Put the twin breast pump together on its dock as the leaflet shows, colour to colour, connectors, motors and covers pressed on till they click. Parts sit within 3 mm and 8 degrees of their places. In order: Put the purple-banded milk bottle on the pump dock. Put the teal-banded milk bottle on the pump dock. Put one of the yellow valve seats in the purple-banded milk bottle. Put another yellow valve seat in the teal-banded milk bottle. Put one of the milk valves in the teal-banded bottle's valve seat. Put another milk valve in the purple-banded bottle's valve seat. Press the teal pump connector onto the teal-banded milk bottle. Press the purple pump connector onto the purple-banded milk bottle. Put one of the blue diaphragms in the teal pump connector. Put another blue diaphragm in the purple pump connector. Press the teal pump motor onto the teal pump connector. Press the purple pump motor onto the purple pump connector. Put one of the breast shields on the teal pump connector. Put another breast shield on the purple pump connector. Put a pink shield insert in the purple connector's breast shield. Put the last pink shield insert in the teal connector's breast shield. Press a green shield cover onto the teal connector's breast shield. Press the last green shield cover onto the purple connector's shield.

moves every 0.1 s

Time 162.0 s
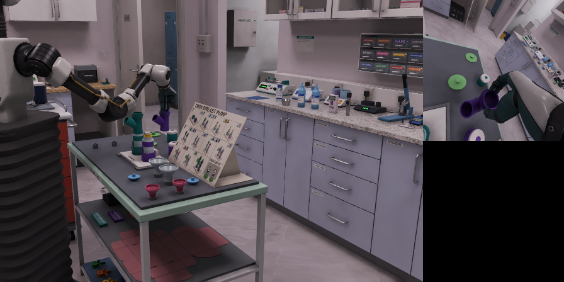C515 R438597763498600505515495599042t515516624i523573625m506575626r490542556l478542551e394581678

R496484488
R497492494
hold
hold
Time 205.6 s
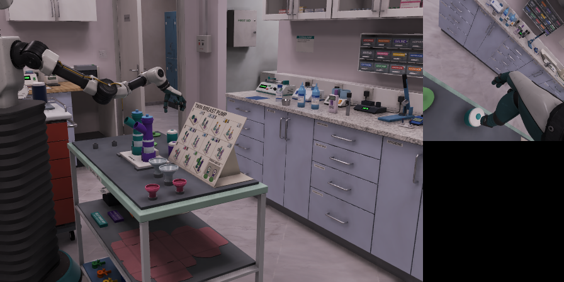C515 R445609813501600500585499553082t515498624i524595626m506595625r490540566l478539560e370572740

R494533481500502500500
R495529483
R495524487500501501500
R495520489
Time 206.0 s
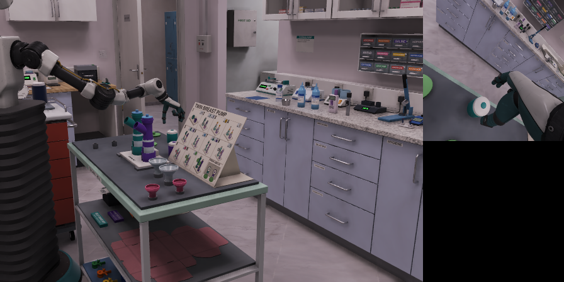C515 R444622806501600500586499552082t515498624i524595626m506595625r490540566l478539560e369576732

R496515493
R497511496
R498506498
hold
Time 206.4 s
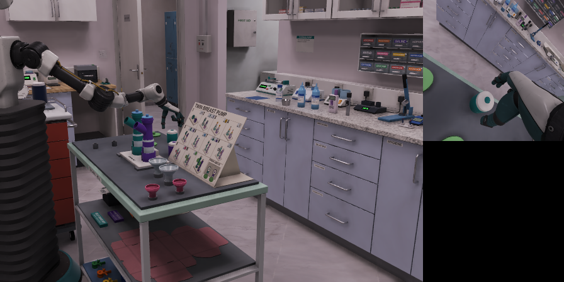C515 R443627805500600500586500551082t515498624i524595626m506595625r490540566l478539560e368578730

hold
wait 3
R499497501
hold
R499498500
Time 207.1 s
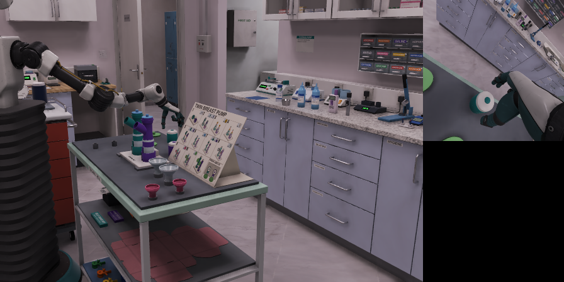C515 R443627805500600500586500551082t515498624i524595626m506595625r490540566l478539560e368578731

hold
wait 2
R498508500t500506500i500496500m500495500
R498518500
R498523500t500506500i500496500m500495500
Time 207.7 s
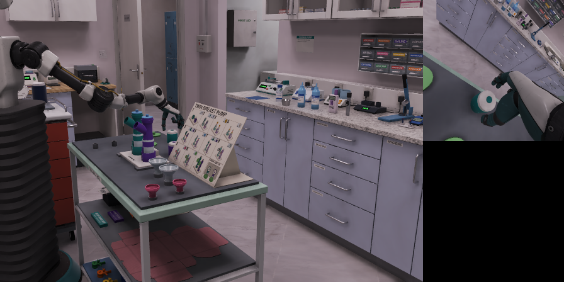C515 R443631805500600500586500551074t515502624i524592626m506592625r490540566l478539560e367579732

R499518500499500500500t500506500i500496500m500495500
R499510499t500506500i500496500m500495500
R499503499t500505500i500496500m500495500
Rt500505500i500496500m500495500
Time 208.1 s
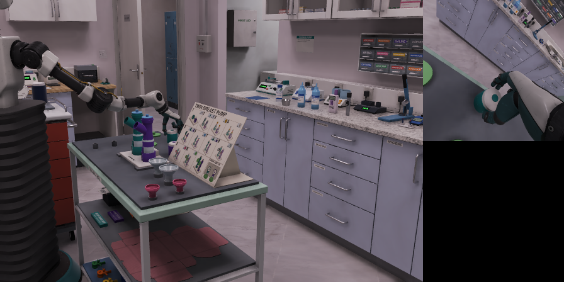C515 R443637805500600499586500551063t515509624i524588626m506586625r490540566l478539560e365581735

R498500499t500505500i500496500m500495500
Ri500496500m500495500
Rt500499500i500496500m500495500
Ri500496500m500499500
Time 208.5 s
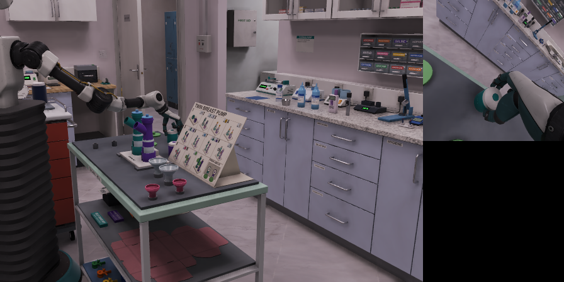C515 R443637805500600499586500551055t515511624i524582626m506581626r490540566l478539560e365581735

Ri500495500
Ri500495500m500501500
Ri500495500
Rt500508500m500496499
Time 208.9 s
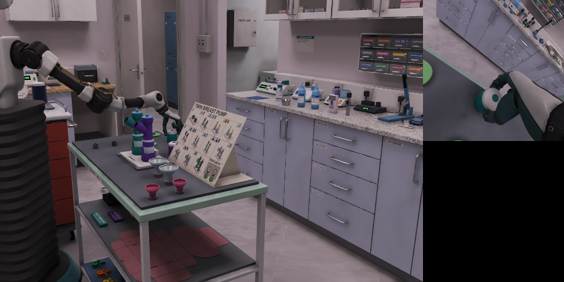C515 R443637805500600499586500551055t515510624i524578626m506581626r490540566l478539560e365581735

Rt502524497i499491498m500489497r500500498l501500498
Rt503538491i498484496m500482495r500500497
Rt503539490i498481496m500482495l501500497
Rt503539489i498479495m500480494r500500497
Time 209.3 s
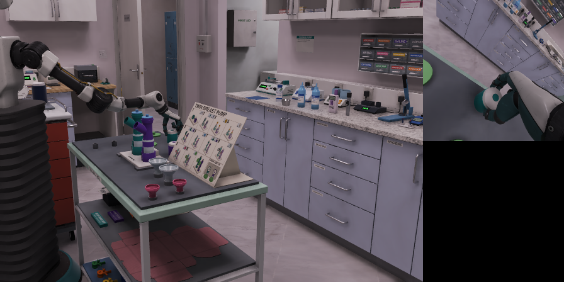C515 R443637805500600499586500551050t515514624i524578625m506579625r490540563l479539557e365581735

Rr500500497l501500498
Rl500500498
Rm499480495r500500497l500500498
R498496500
R496487502501500500500r500501497l500501498
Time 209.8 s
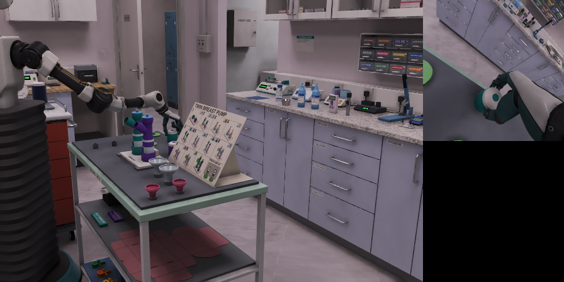C515 R443637805500600499586501551049t515514624i525578625m505579625r490540560l479540554e365581735

R494477506501498499500
R489469512502496499500
R483465518502495499500t504539489i497479496r499501498l500501498
R476462523503493499500
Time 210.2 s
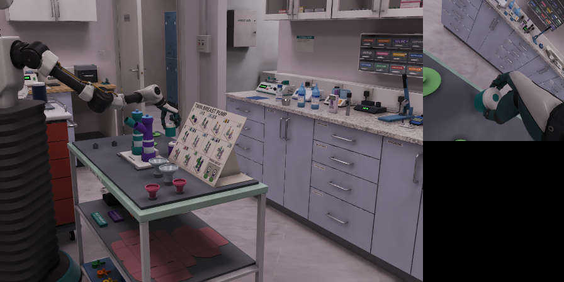C515 R440627810501600502583498555049t515514624i524578625m505579625r490541557l479541552e367579733

R471460525503491498500
R467458524503490498500r500502499l500501499
R465458522503490497500
R462458519503490497500
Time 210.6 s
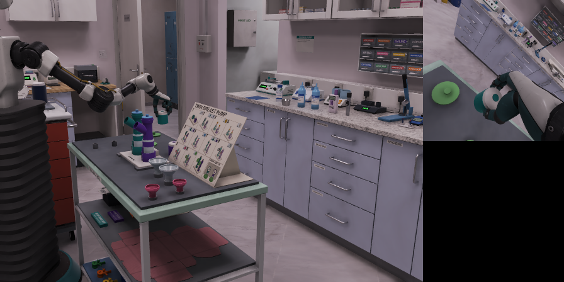C515 R427611820504600506576493565049t515514624i524578625m505579625r490543556l478542551e368579731

R460459517502490497500
R459461513502490498500
R457461511502489497500
R455461507502489497500
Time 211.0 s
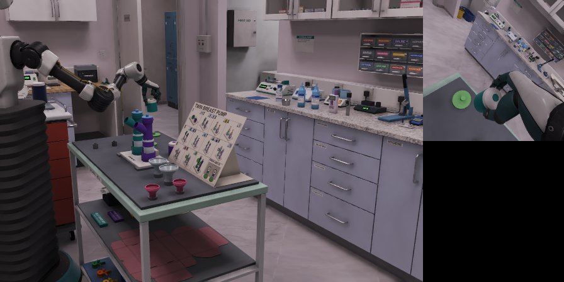C515 R412596826507599510565488575049t515514624i524578625m505578625r490543556l478542551e368578730

R453462504502489496500
R453464501502489496500
R455467498502490496500
R459471495502491497500
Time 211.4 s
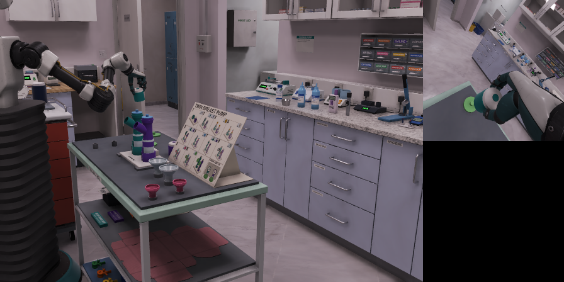C515 R393582827512598514552482583049t515514624i524578625m505578625r490543556l478542551e368578730

R463475494501492497500
R468478493501493497500
R473482494501494497500
R477485494501495498500
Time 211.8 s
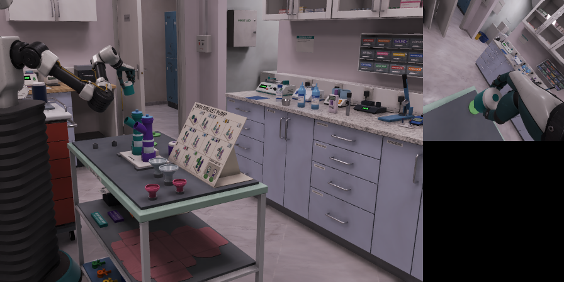C515 R381574824515597517543478588049t515514624i524578625m505578625r490543556l478542551e368578729

R481488495500496499500
R488492497500497499500
R494496499
Rt502539488m501481494
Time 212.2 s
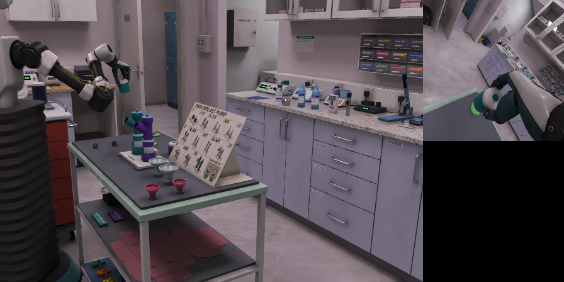C515 R376571823515597518539477589049t515514624i524578625m505578625r490543556l478542551e369578729

hold
hold
hold
hold
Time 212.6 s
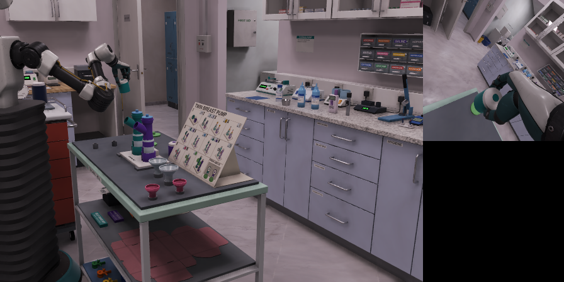C515 R376571823515597518539477589049t514513624i524577625m506579625r490543556l478542551e369578729

R498498501
R498499502
hold
R498498501
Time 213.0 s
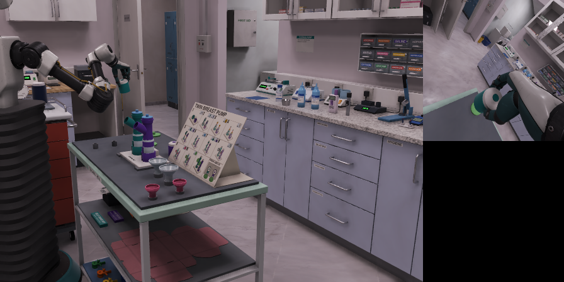C515 R376571823515597518539477589049t514513624i524577625m506579625r490543556l478542551e368579729

hold
hold
Rt504539489 B498499497
B490496487
B479493473
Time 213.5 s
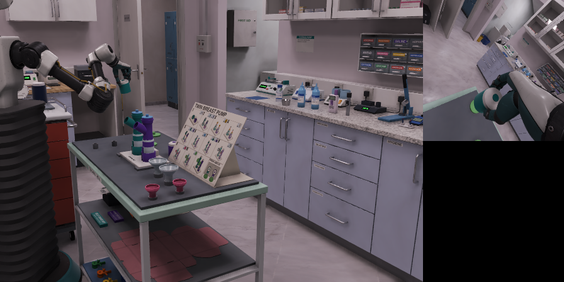C515 R378572819516597517541478588049t514513624i524577625m506579625r490543556l478542551e368579727

B468489459
B460487449
B454485442
B452485439
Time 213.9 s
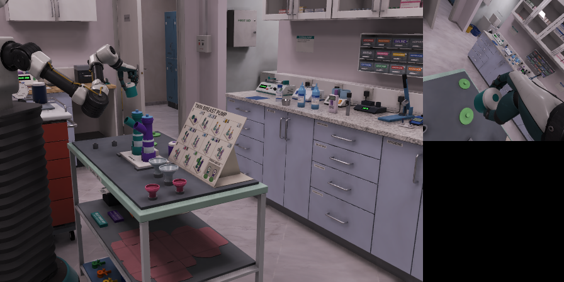C515 R394571780518597515554477581049t514513624i524577625m506579625r490543556l478542551e371577693

B453485440
B458487445
B464488453
B473491464
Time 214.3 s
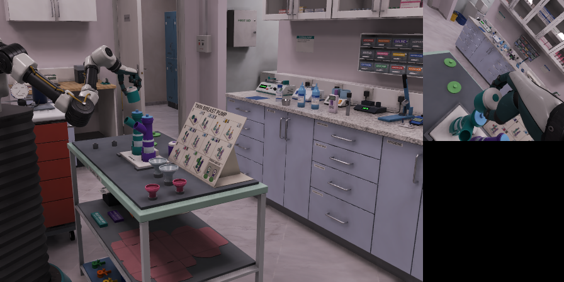C515 R403571740520597513565477572049t514513624i524577625m506579625r490543556l478542551e366579659

B483494477
Rt505539489
hold
hold
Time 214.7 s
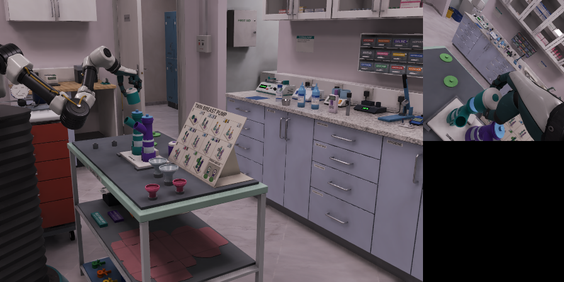C515 R404571735520597512567477570049t515513624i524577625m506578625r490543556l478542551e364580651

hold
hold
hold
hold
